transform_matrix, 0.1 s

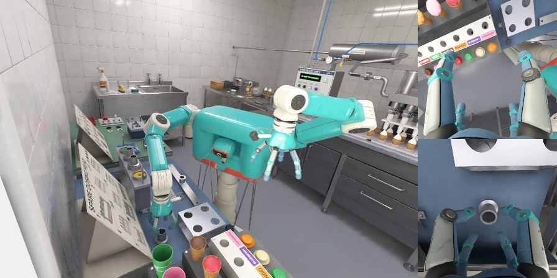R 536 -20 80, 1 0 -100, 94 34 1, 56, tips 0 -35 123, 35 0 123, 0 34 123, -35 0 123. L 391 322 417, 0 0 -100, 0 -100 0, 126, tips 0 73 123, 73 0 123, 0 -73 123, -73 0 123. Base. Camera 988 439 736, -79 -48 -39, -55 83 8
right matrix: -0.338 0.941 0.006 0.536 0.941 0.338 0.004 -0.020 0.002 0.007 -1.000 0.080; gripper: 0.056; thumb: 0.000 -0.035 0.123; index: 0.035 0.000 0.123; middle: 0.000 0.034 0.123; ring: -0.035 0.000 0.123
left matrix: 1.000 0.001 -0.002 0.391 0.001 -1.000 0.000 0.322 -0.002 0.000 -1.000 0.417; gripper: 0.126; thumb: 0.000 0.073 0.123; index: 0.073 0.000 0.123; middle: 0.000 -0.073 0.123; ring: -0.073 0.000 0.123
base: 0.000 0.000 0.000

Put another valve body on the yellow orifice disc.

right matrix: -0.337 0.941 0.006 0.536 0.941 0.337 0.004 -0.020 0.002 0.008 -1.000 0.076; gripper: 0.054; thumb: 0.000 -0.032 0.123; index: 0.033 0.000 0.123; middle: 0.000 0.032 0.123; ring: -0.033 0.000 0.123
left matrix: 1.000 0.001 -0.001 0.390 0.001 -1.000 0.000 0.322 -0.001 0.000 -1.000 0.417
